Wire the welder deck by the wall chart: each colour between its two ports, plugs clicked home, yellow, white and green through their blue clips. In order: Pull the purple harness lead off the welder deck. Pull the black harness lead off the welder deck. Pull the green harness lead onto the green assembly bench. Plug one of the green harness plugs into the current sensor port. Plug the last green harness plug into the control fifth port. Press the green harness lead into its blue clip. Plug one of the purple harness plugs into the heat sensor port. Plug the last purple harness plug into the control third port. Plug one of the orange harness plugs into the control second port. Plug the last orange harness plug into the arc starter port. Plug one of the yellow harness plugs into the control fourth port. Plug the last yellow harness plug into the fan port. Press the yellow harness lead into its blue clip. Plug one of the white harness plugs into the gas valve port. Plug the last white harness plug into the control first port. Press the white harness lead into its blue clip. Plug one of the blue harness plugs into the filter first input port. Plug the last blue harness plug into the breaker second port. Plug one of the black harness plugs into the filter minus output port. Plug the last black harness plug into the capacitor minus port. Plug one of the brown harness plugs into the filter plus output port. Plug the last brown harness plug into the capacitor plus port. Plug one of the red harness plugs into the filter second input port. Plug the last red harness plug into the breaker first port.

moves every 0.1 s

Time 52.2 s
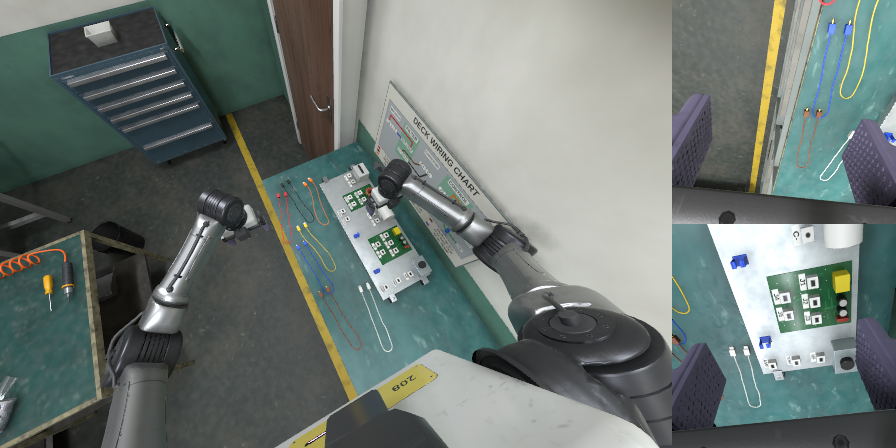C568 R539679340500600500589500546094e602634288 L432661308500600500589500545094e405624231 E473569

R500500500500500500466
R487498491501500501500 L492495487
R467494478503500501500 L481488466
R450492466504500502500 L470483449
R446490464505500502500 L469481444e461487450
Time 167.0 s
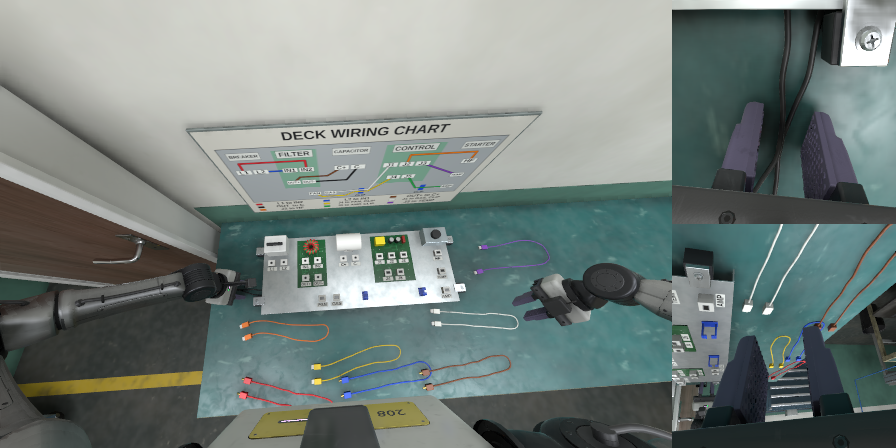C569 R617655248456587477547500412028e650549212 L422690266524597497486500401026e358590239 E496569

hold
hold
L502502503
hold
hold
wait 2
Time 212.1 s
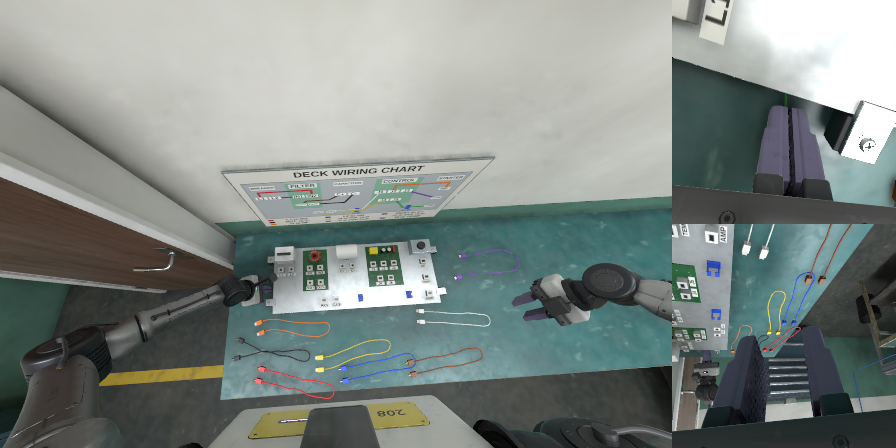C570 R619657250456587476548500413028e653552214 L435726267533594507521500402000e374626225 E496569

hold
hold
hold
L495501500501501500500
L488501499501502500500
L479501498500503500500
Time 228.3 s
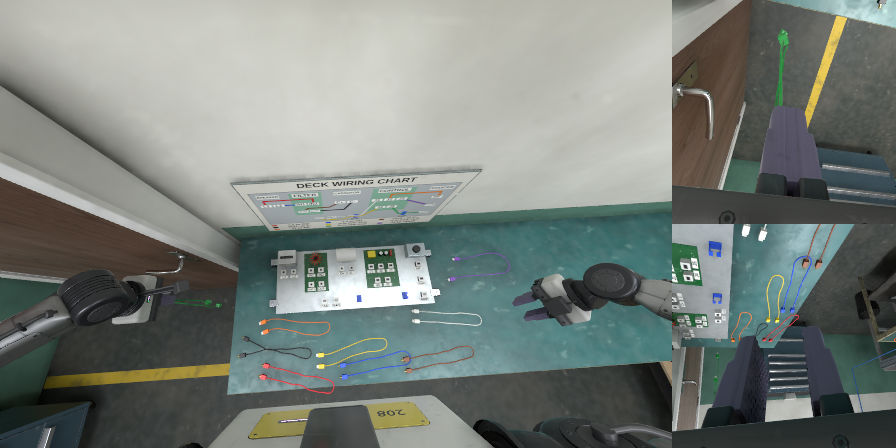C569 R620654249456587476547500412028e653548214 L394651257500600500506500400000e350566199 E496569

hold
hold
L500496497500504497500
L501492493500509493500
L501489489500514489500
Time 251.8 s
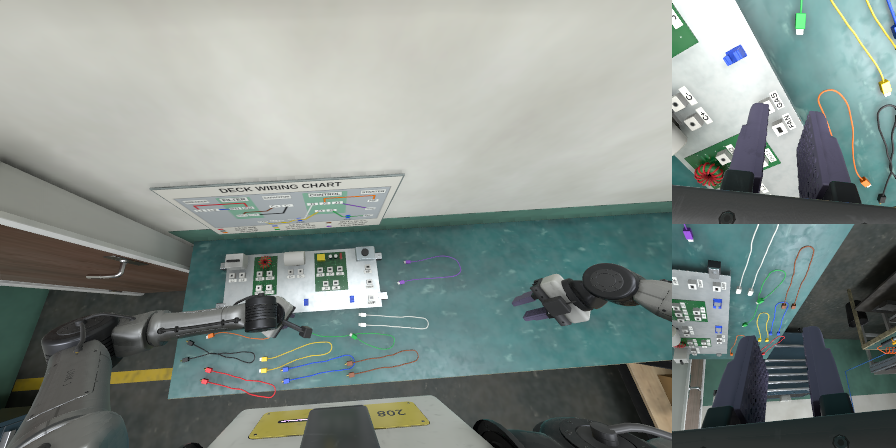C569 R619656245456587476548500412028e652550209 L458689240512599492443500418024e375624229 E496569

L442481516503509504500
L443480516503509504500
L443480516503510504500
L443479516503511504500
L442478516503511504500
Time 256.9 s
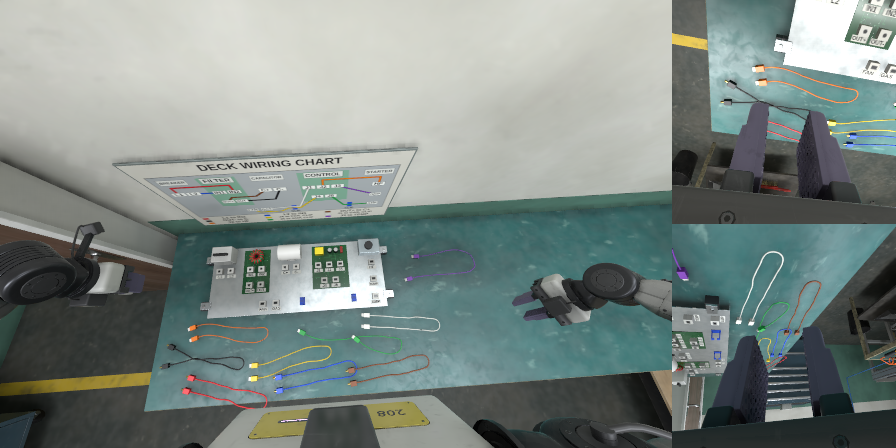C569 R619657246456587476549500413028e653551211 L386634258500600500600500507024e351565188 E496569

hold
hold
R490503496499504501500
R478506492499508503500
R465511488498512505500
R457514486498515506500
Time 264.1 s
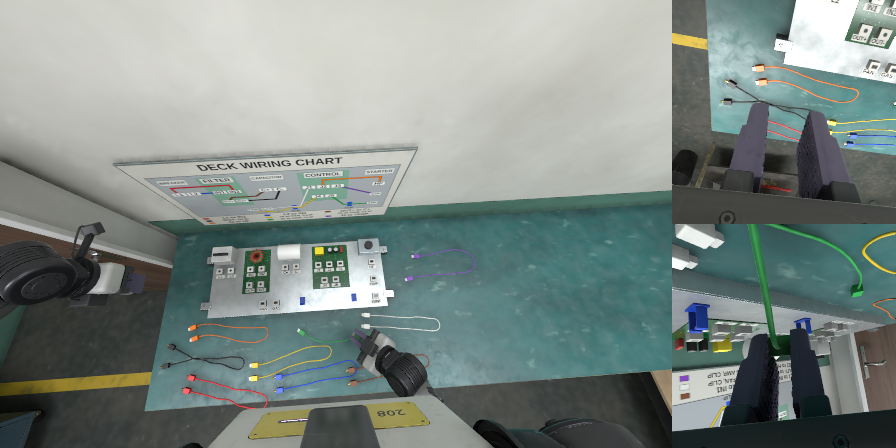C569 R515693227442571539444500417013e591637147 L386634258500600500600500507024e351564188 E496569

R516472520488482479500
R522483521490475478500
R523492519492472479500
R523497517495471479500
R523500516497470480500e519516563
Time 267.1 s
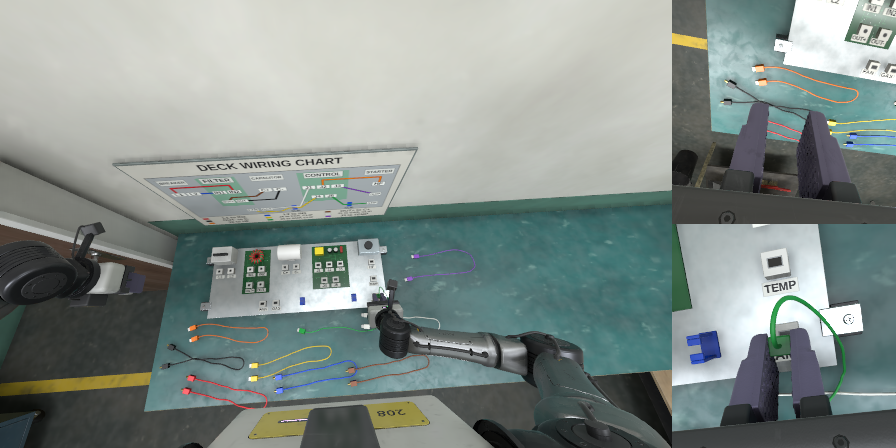C569 R535698254496585553600501507013e616643219 L386634258500600500600500507024e351564188 E496569

hold
hold
hold
hold
hold
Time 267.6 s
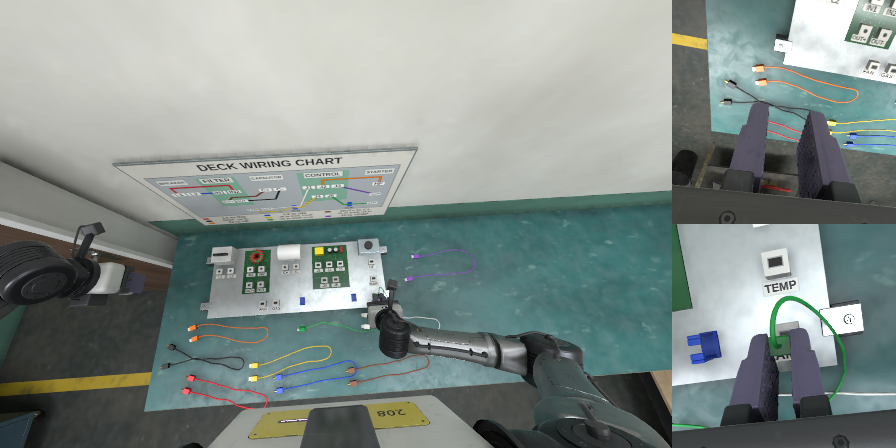C569 R535698254496585553600501507013e616643219 L386634258500600500600500507024e351564188 E496569

hold
hold
hold
hold
hold
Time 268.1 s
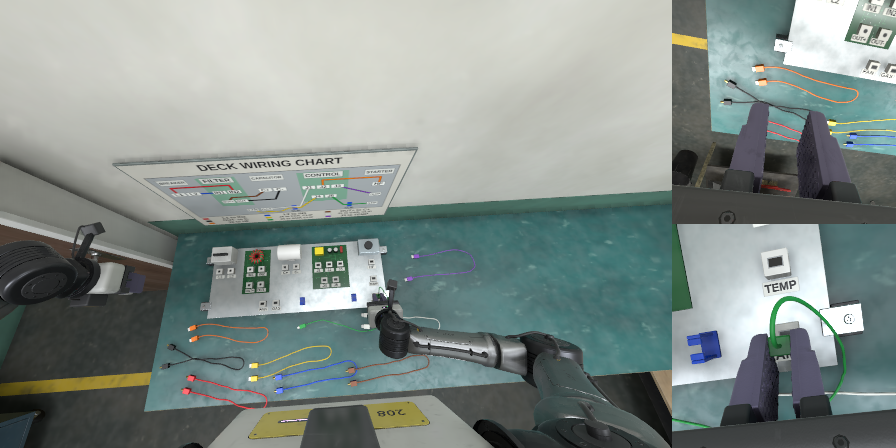C569 R535698254496585553600501507013e616643219 L386634258500600500600500507024e351564188 E496569

hold
hold
hold
hold
hold
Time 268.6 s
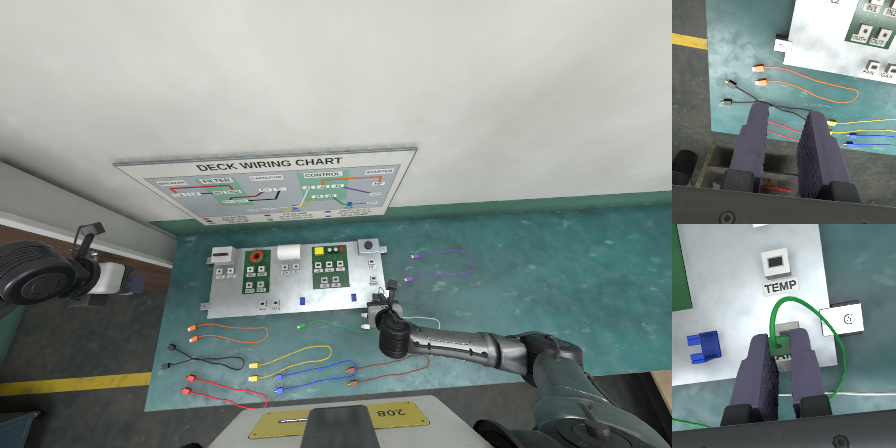C569 R535698254496585553600501507013e616643219 L386634258500600500600500507024e351564188 E496569

hold
hold
hold
hold
hold
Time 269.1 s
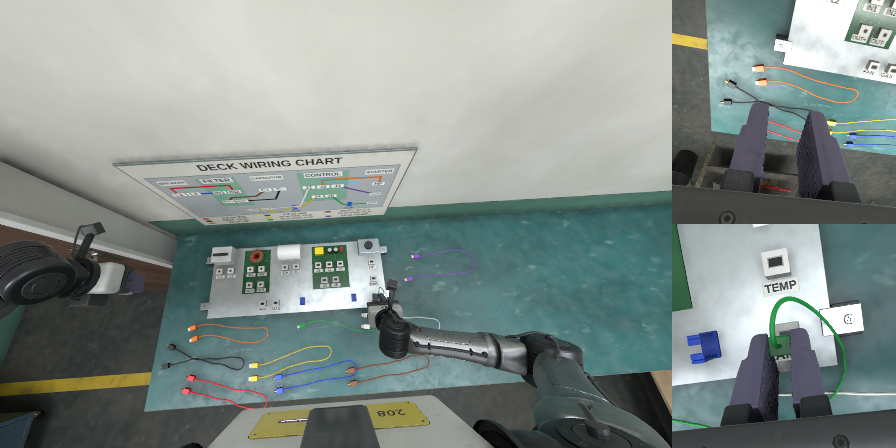C569 R535698254496585553600501507013e616643219 L386634258500600500600500507024e351564188 E496569

hold
hold
hold
hold
hold
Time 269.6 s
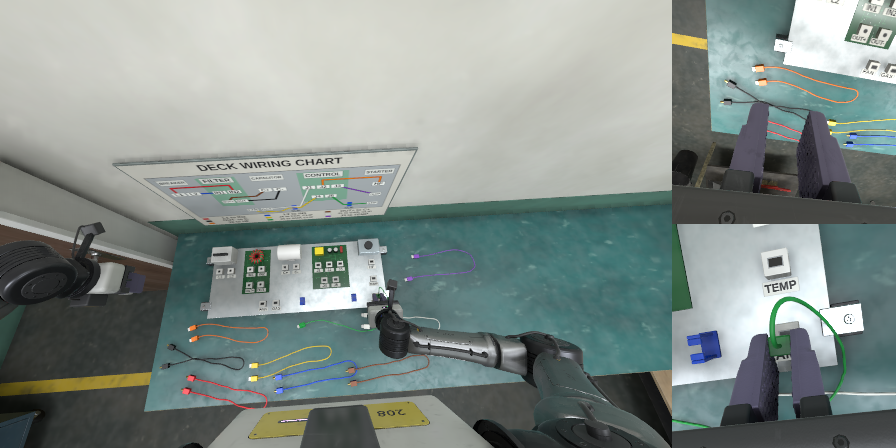C569 R535698254496585553600501507013e616643219 L386634258500600500600500507024e351564188 E496569

hold
hold
hold
hold
hold
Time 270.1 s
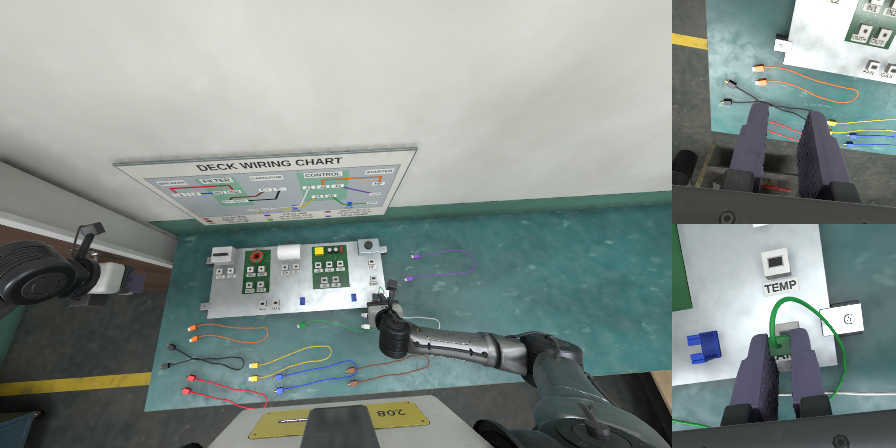C569 R535698254496585553600501507013e616643219 L386634258500600500600500507024e351564188 E496569

hold
hold
hold
hold
hold
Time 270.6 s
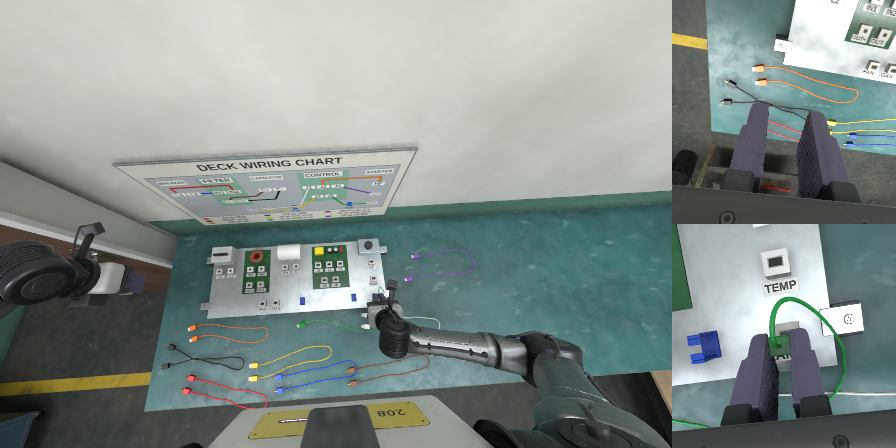C569 R535698254496585553600501507013e616643219 L386634258500600500600500507024e351564188 E496569

R500506500
R500511500500500499500
R500511499
R500508499
R501507500
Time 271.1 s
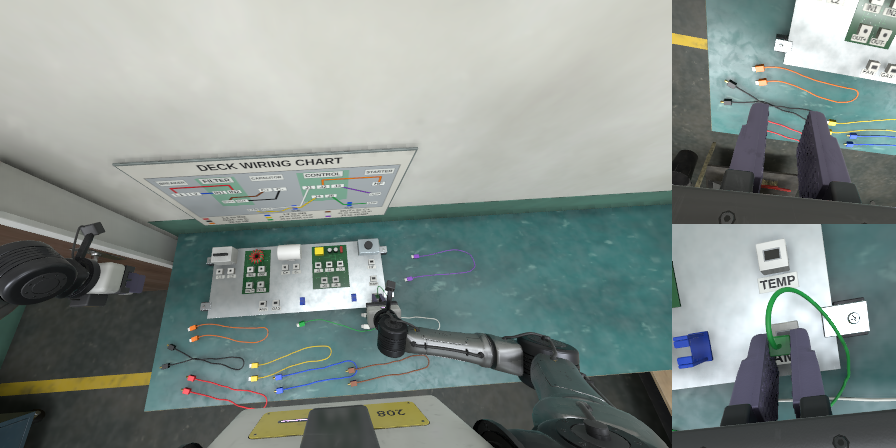C569 R535702254497585553600500507013e615644218 L386634258500600500600500507024e351564188 E496569

R500506500
R500505500
R500506500
hold
R500507500
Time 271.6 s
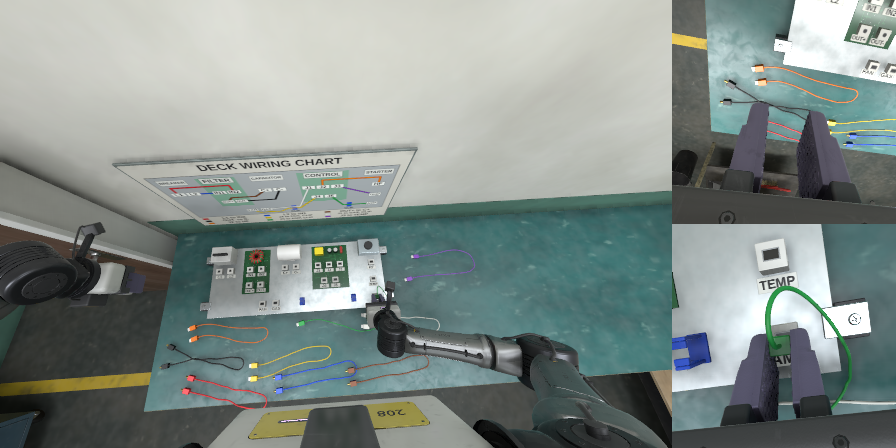C569 R535703254496584554600500507013e615644218 L386634258500600500600500507024e350565188 E496569

hold
hold
hold
R500508500
R500509500
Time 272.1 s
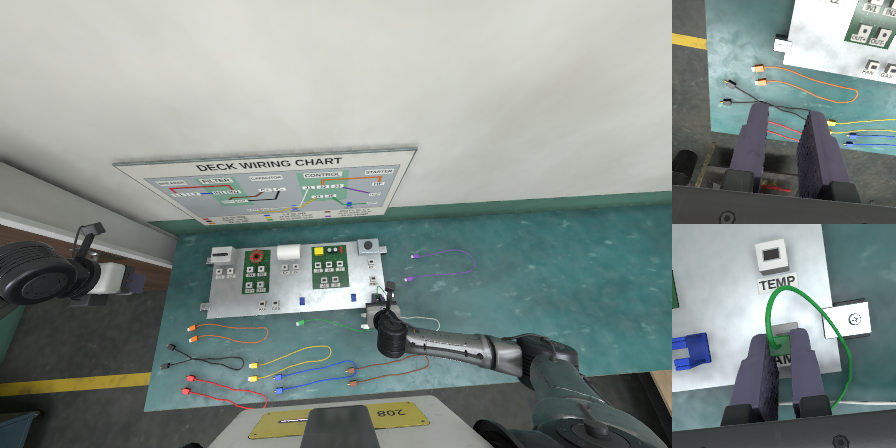C569 R535703254496584554600500507013e615644218 L386634258500600500600500507024e350565188 E496569

hold
hold
R500503500
R500498500
R500497501
hold
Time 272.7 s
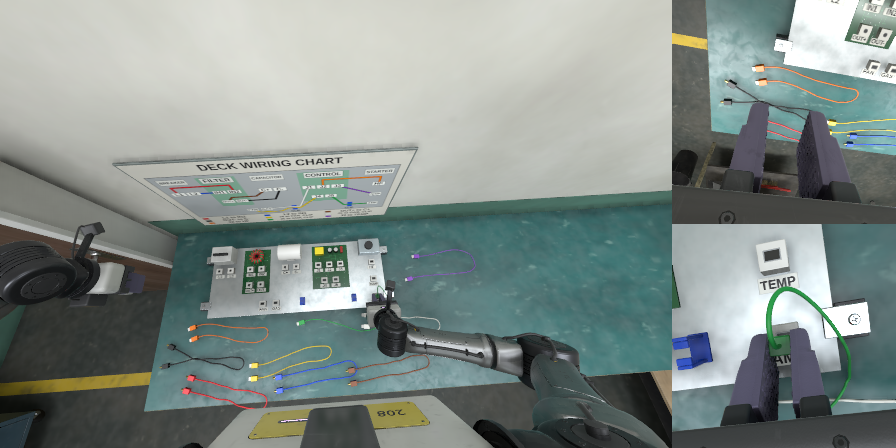C569 R535702255497585553600500507013e615644218 L386634258500600500600500507024e351564188 E496569

R500500502
R500501501
R500503500
R500504500e500499503
R500505500
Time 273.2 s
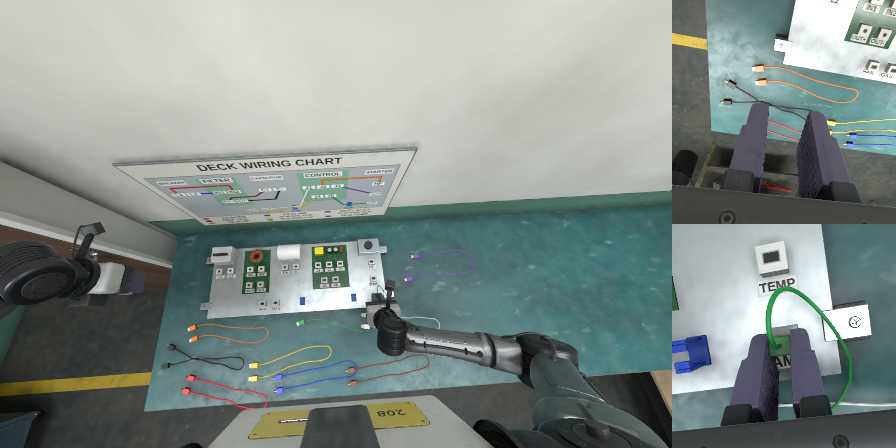C569 R535703255496585553600500507013e615644218 L386634258500600500600500507024e351564188 E496569

R500506500
hold
hold
R500508500
R500509500
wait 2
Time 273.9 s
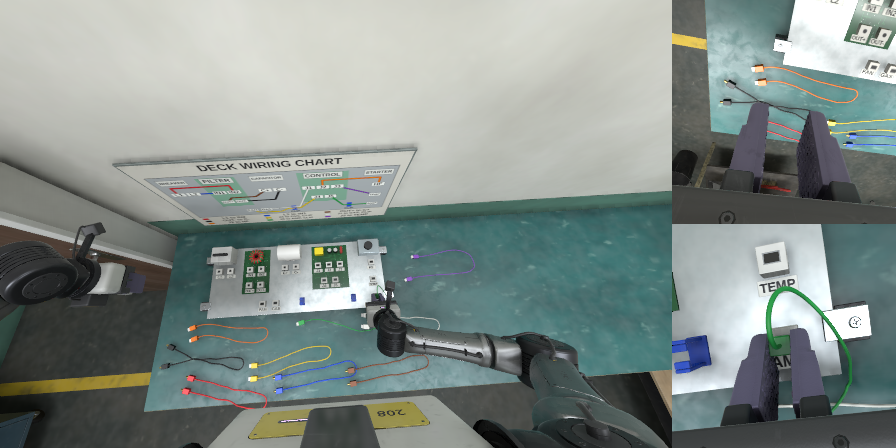C569 R535703255496584554600500507013e615644218 L386634258500600500600500507024e350565188 E496569

R500512500502500500500
R500514499505500500500
R500515500504500500500
R500514500
R500510500
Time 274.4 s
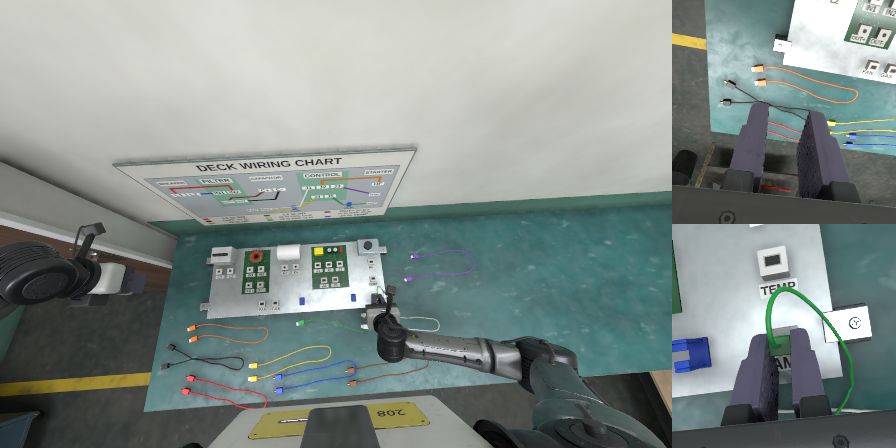C569 R535703255496579561600500507013e614645216 L386634258500600500600500507024e350565188 E496569

R500506500
hold
R500505500
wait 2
R500501499
R500498499498500500500
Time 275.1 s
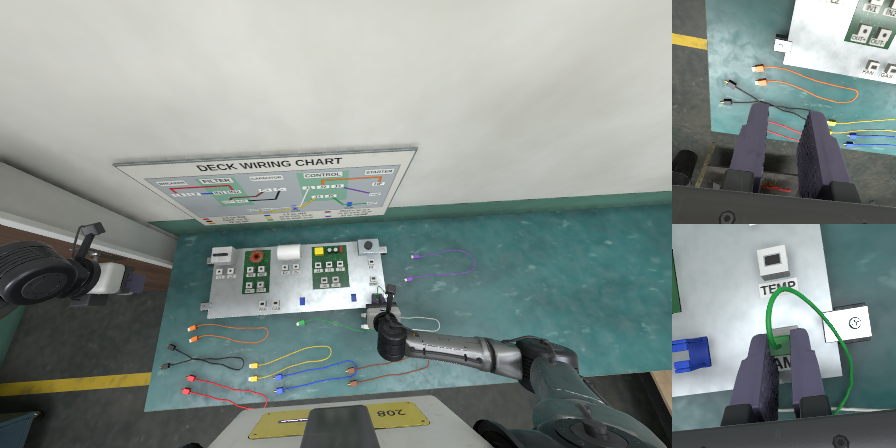C569 R535703255496580559600500507013e615645216 L386634258500600500600500507024e350565188 E496569

R500497499495500500500
R500497501493500500500
hold
R500501500
R500504499
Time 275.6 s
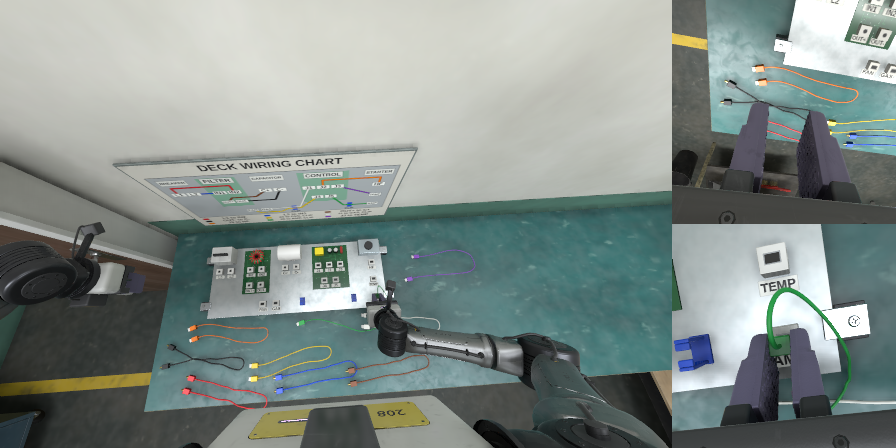C569 R535702255496585553600500507013e615644218 L386634258500600500600500507024e351565188 E496569

R500505500
R500505500
R500506500
hold
hold
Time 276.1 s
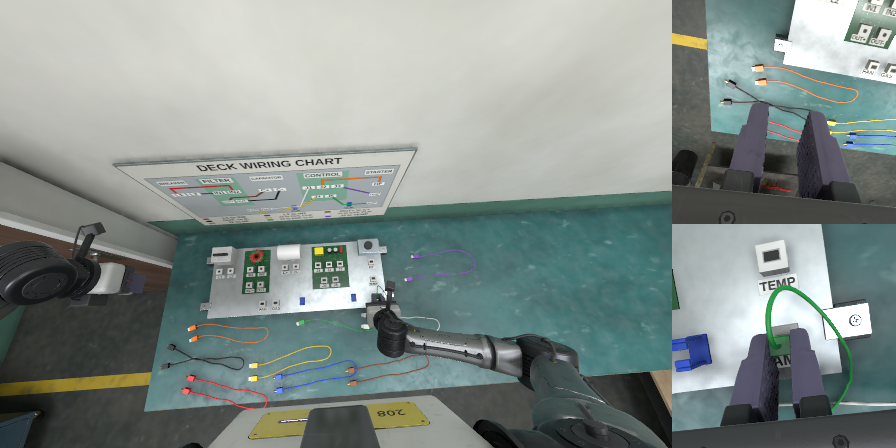C569 R535703255496584554600500507013e615644217 L386634258500600500600500507024e350565188 E496569

R500504500503500500500e500501501
R500502500507499500500
R500502500506499500500
R500502501
hold
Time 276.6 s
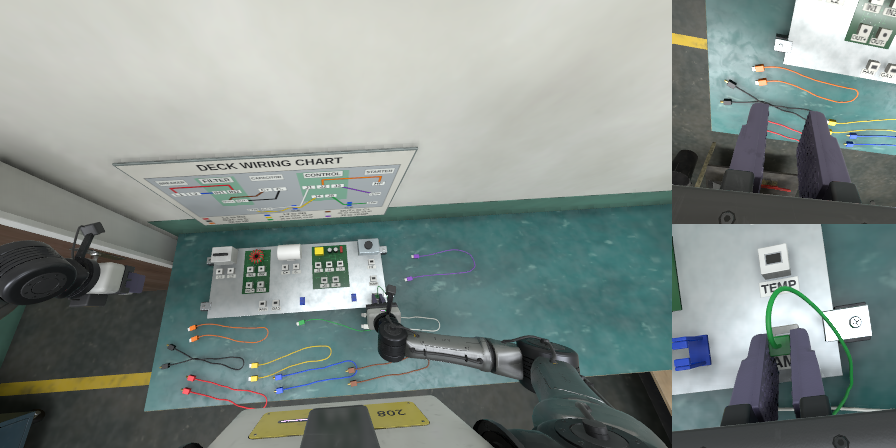C569 R535703254496580560600500508013e615644216 L386634258500600500600500507024e351564188 E496569

R500502502
hold
hold
hold
R500502503
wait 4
R500500502
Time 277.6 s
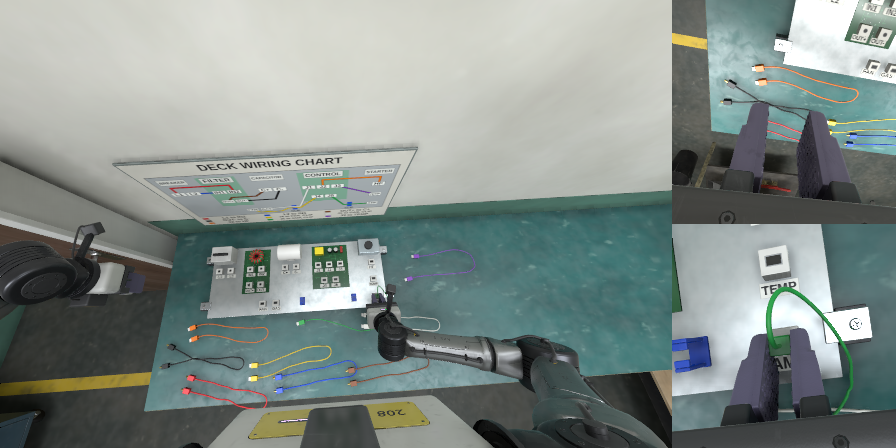C569 R535703255495580560600500508013e615644217 L386634258500600500600500507024e351564188 E496569

R500498502501501500500
R500497502505501501500
R500499499508500501500
R500500499507499500500
R500501500
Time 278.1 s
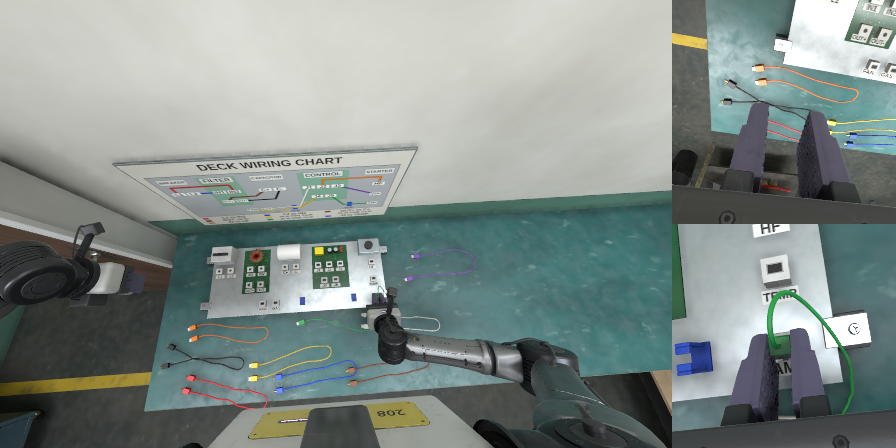C569 R535702255495575566600500508013e615645215 L386634258500600500600500507024e351564188 E496569

R500503500501500500500
R500505500
R500506500
R500506501
hold
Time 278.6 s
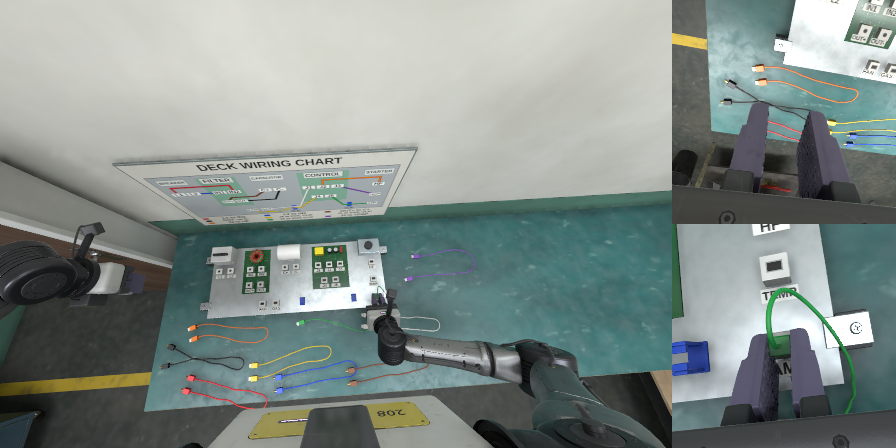C569 R535704255495574567600500507013e614645214 L386634258500600500600500507024e351564188 E496569

hold
hold
R500502501
R500501501
hold
hold
R500501501500500500510
R500501501500500500504
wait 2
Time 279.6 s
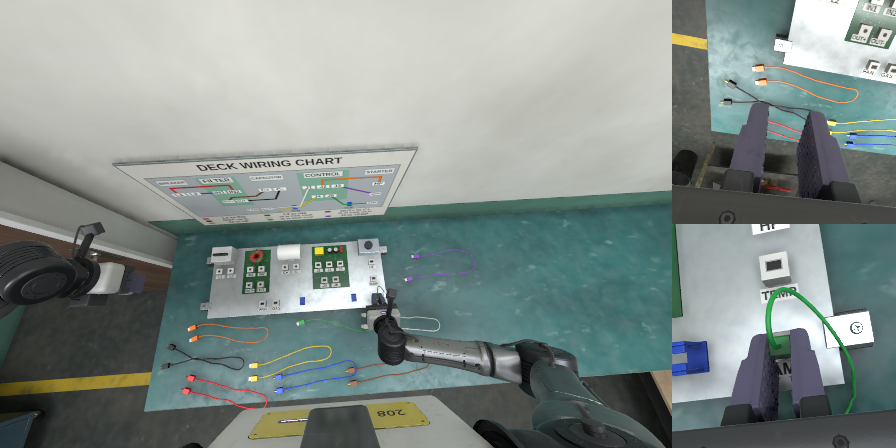C569 R535704255495574567600500507013e614645214 L386634258500600500600500507024e351564188 E496569

hold
hold
hold
hold
R500499498490500499500
R500499496482500499500e502496514
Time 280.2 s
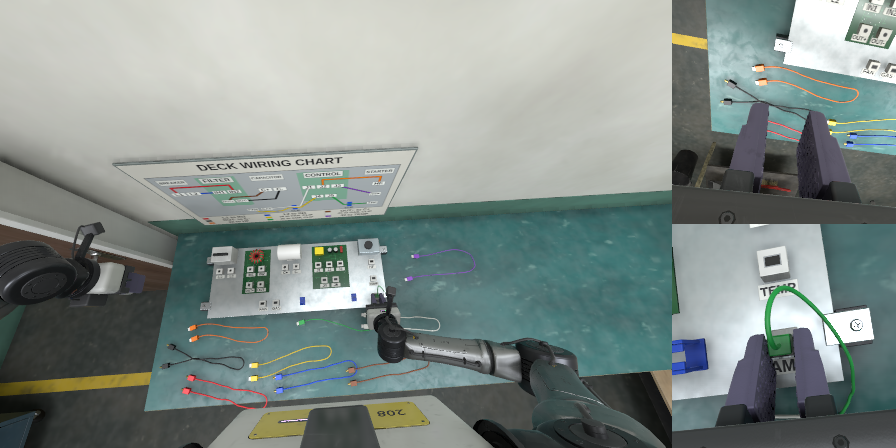C569 R535704255496577563600500507017e614645215 L386634258500600500600500507024e351564188 E496569

R500499497486500499500
R501500499494500500500
hold
hold
hold
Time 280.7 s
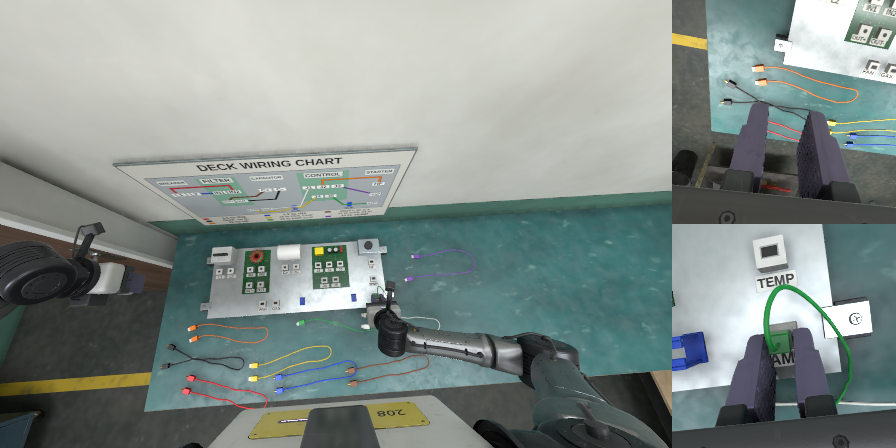C569 R535704254496585553600500507017e615644218 L386634258500600500600500507024e351565188 E496569

hold
R500500500500500500483
hold
hold
hold
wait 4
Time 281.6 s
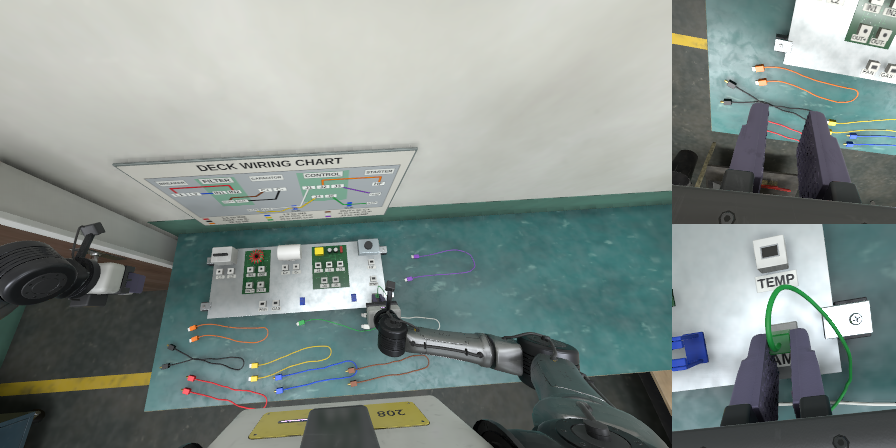C569 R535704254496585553600500507013e615644218 L386634258500600500600500507024e351564188 E496569

R500506500
R500510500
R500511500
hold
R500503500
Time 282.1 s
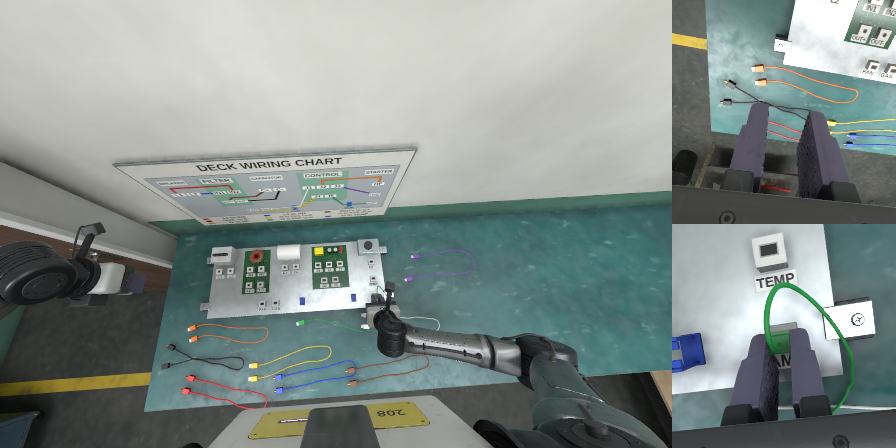C569 R535705254496584554600500507013e615645218 L386634258500600500600500507024e350565188 E496569

R500499500
R500498500
hold
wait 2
R500498500
R500497500
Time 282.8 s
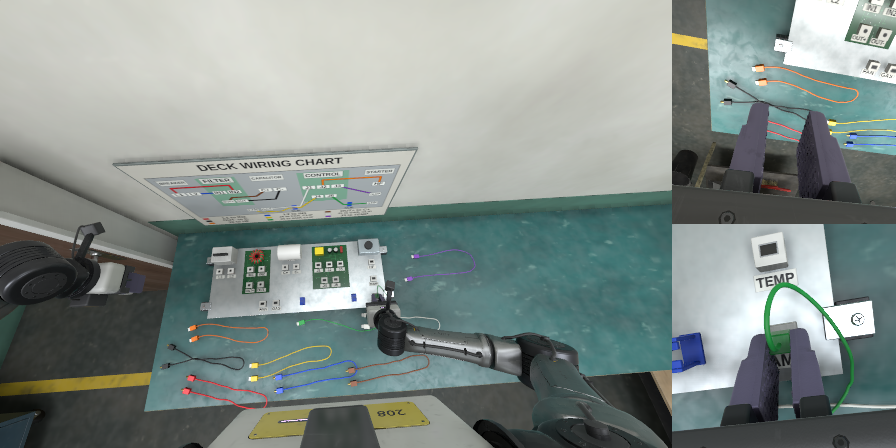C569 R535705254496585552600500507013e615644218 L386634258500600500600500507024e351564188 E496569

R500496500
hold
hold
hold
R500504500
R500508500
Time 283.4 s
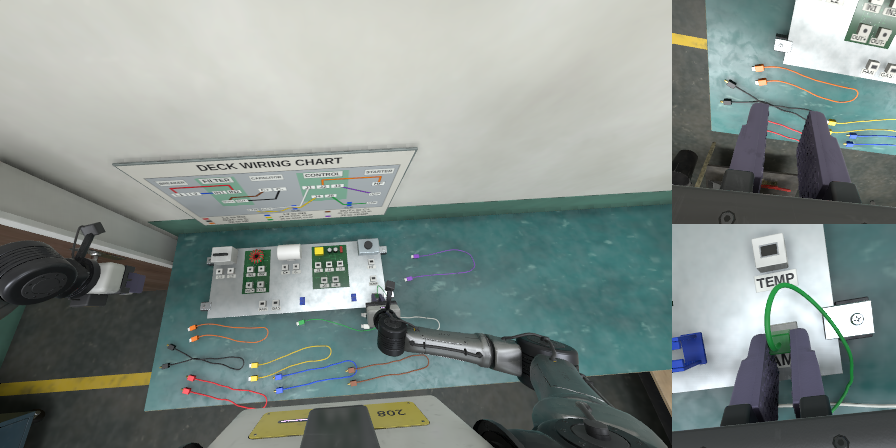C569 R535705254496585553600500507013e615644218 L386634258500600500600500507024e351564188 E496569

R500510500
R500507500
R500502500
R500497500
R500496500
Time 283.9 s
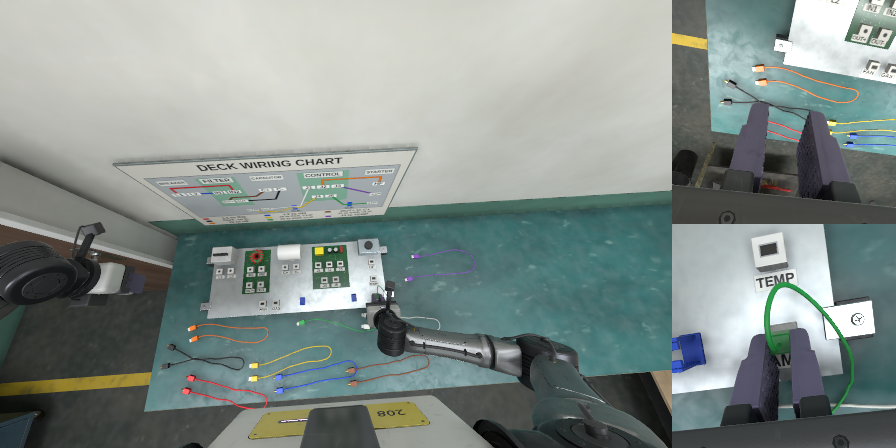C569 R535705254496585552600500507013e615644217 L386634258500600500600500507024e351565188 E496569

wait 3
R500497500
hold
R500497500
R500497500
hold
hold
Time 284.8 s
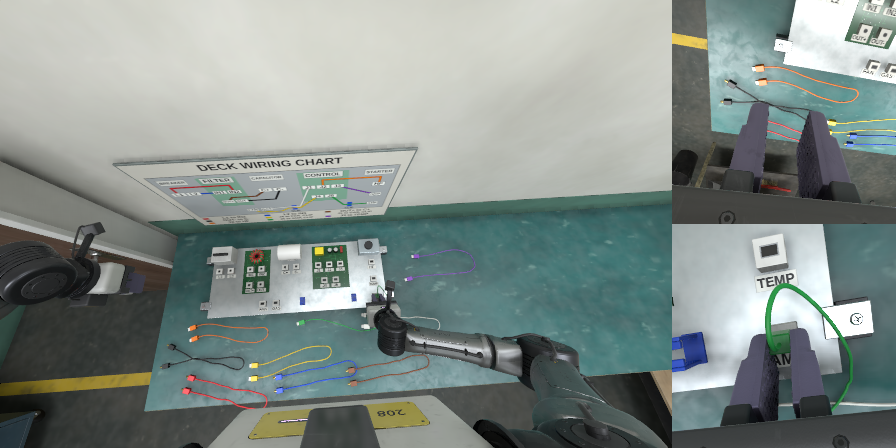C569 R535704254496585552600500507013e615644218 L386634258500600500600500507024e351564188 E496569

R500502500495500499500e499499507
R500506500490500499500
R500507500491500499500
hold
R500501500
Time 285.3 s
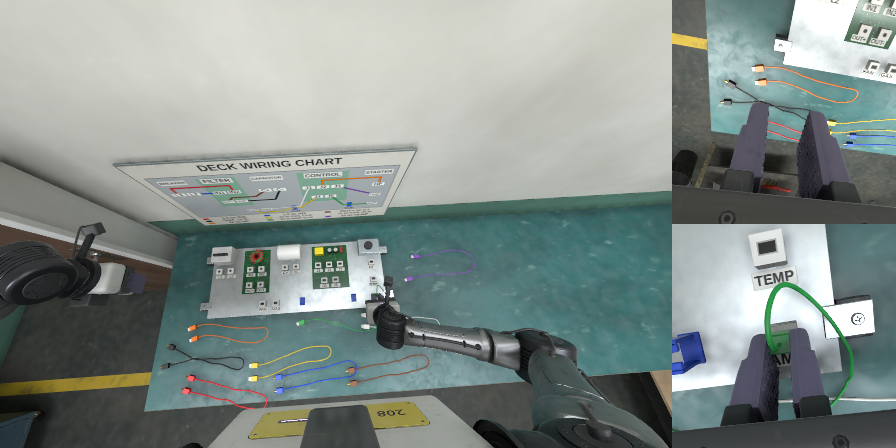C569 R535705255497590544600500507013e614644220 L386634258500600500600500507024e350565188 E496569

R500497500
R500496500
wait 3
R500497499
hold
hold
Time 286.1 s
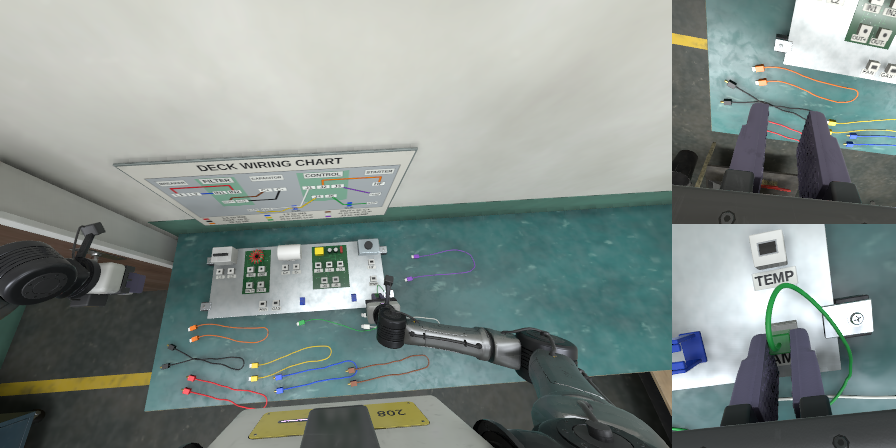C569 R535704255497590543600500507013e615644221 L386634258500600500600500507024e351565188 E496569

hold
R500501499506500501500
R500503499511500501500
R500503499509500501500
R500503500503500500500
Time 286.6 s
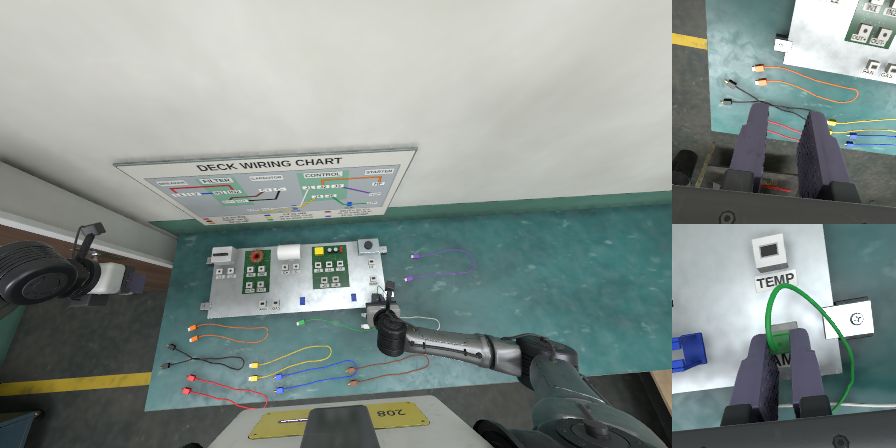C569 R535705254496585553600500507013e615645218 L386634258500600500600500507024e351565188 E496569

hold
hold
R500505500
R500506500
R500506500
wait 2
R500507500
R500508500
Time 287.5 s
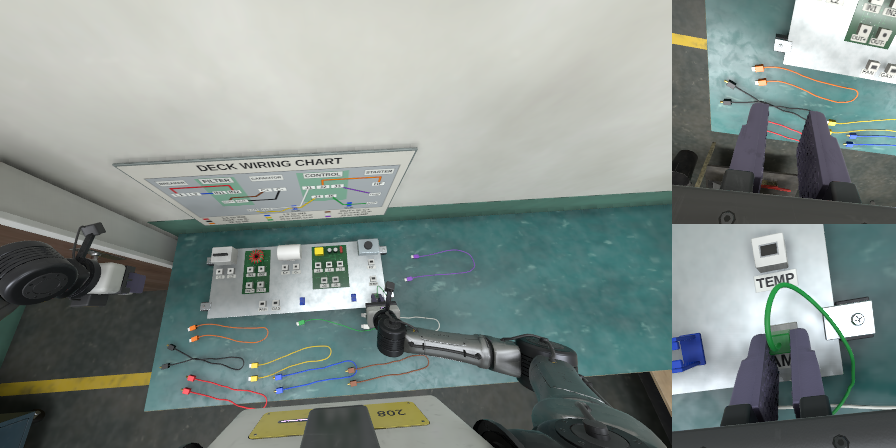C569 R535705254496584554600500507013e614645217 L386634258500600500600500507024e350565188 E496569

hold
R500508500
hold
hold
R500510500
R500511500
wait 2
R500506500
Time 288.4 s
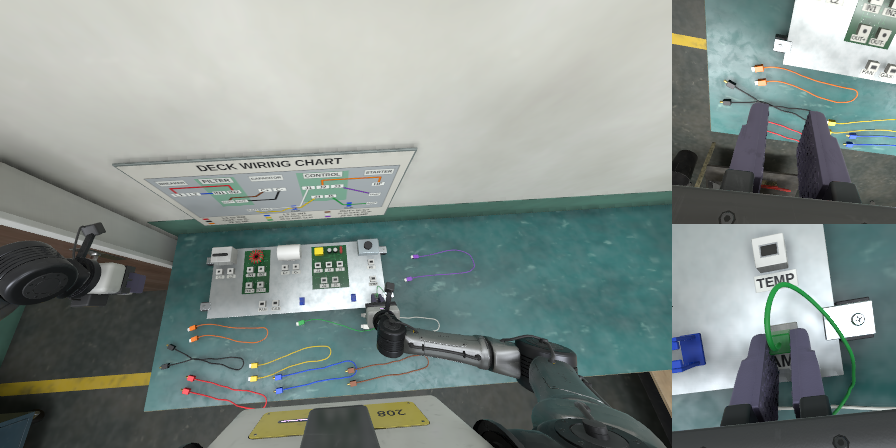C569 R535705254496584555600500507013e614645217 L386634258500600500600500507024e350565188 E496569

R500501500e501499506
R500499500
R500498500
R500497500
hold
hold
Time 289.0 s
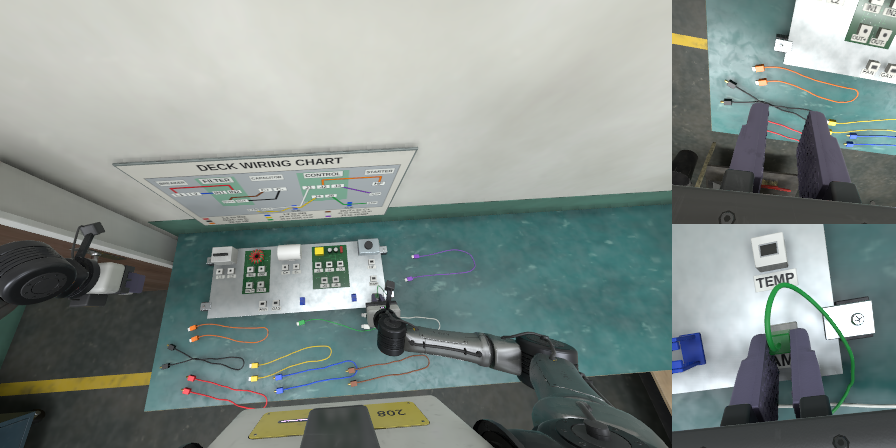C569 R535705254496585552600500507013e615644218 L386634258500600500600500507024e351564188 E496569

hold
R500497500
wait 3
R500496500
R500493500
R500491500
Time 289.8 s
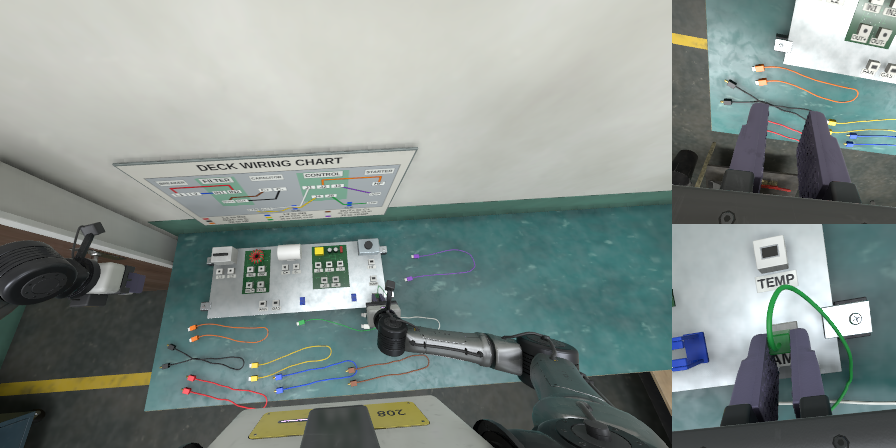C569 R535703254496585553600500507013e615644218 L386634258500600500600500507024e351564188 E496569

R500491500
R500495500
R500497499
R500500500
R501502500
